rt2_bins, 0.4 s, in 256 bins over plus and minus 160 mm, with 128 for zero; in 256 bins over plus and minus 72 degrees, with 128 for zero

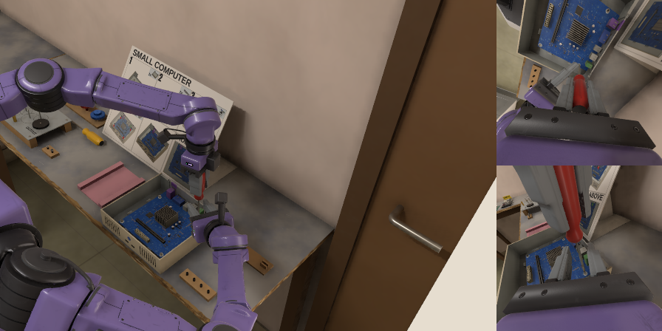R 543 -111 89, 40 86 -31, 91 -42 0, 32. L 545 -109 163, -1 0 -100, 96 29 -1, 24. Base. Camera -56 -701 974, 60 45 -66, 65 -75 8

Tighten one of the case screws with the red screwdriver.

0 128 128 128 128 128 128 169 128 127 127 128 128 128 221 128 128 128
